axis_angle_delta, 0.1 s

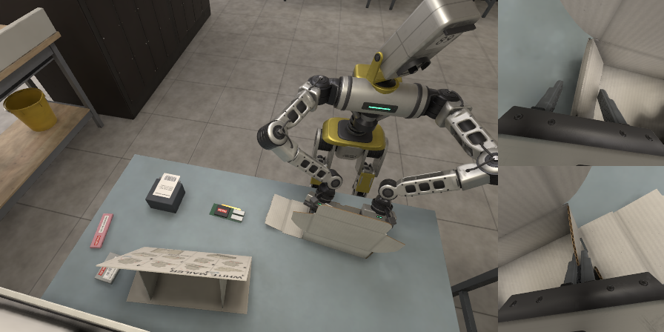R 440 -166 24, 52 -21 -83, -36 -93 1, 3. L 456 53 40, 48 -6 -87, -12 -99 0, 66. Base. Camera 939 -297 1008, -59 -14 -79, -21 98 -1

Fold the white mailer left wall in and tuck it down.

right position: 0.3 -0.1 -0.8; rotation: 0.18 -0.98 0.13 1.0; gripper: 0.5
left position: -0.2 0.3 -0.6; rotation: 0.71 0.69 -0.13 0.2; gripper: 6.6
base: 0.0 0.0 0.0
